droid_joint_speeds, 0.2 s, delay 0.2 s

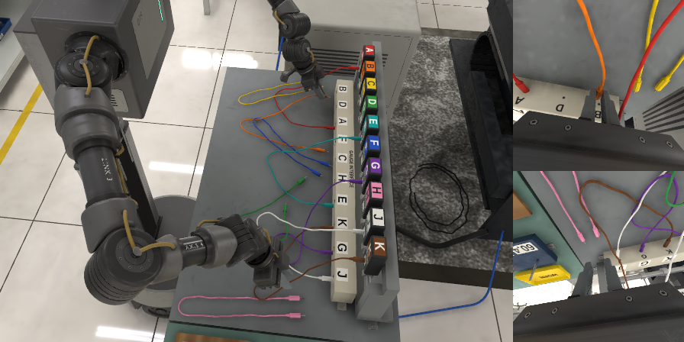R joints 73 68 -108 109 -32 -33 116, 508 -436 137, 50 0 -87, 0 100 0, 22. L joints 57 44 -92 87 -33 -37 112, 587 314 46, 49 -1 -87, 3 100 0, 11. Torso joints 929. Base. Camera 473 -879 1178, -6 59 -81, 99 11 1

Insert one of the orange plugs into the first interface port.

[0.01, 0.00, 0.00, 0.03, -0.02, -0.03, 0.02, 0.80, 0.00, 0.00, 0.01, -0.05, 0.02, 0.05, -0.04, 1.00, 0.000, 0.000, 0.000, 0.00]
